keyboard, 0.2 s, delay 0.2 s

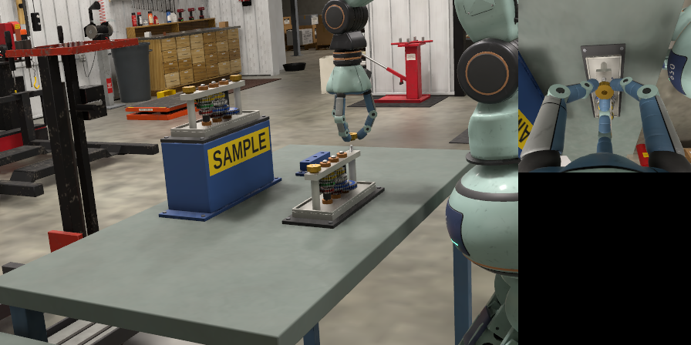R 176 301 1552, 0 100 -1, 46 -1 -89, 21, tips 0 -18 146, 16 9 146, -17 10 146. Base. Camera 438, -2 23 97, 100 8 0

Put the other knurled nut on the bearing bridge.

> f7 w1 x15
